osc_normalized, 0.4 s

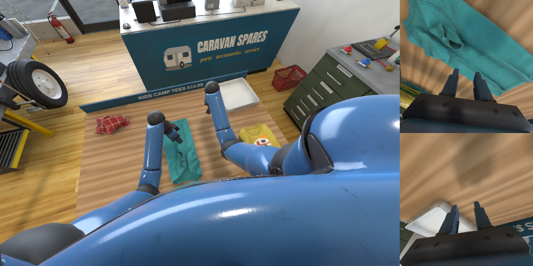R 608 -277 106, 22 -20 -96, 42 90 -9, 36. L 448 -2 105, -8 -29 -95, 93 34 -18, 36. Base. Head -18 62. Camera 94 -18 807, 44 -15 -88, -31 -95 0

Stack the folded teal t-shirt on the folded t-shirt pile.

[0.000, 0.000, 0.000, 0.000, 0.000, 0.000, 0.22, 0.000, 0.000, 0.000, 0.000, 0.000, 0.000, 0.24, 0.032, 0.057, -0.043, 0.000, 0.000]
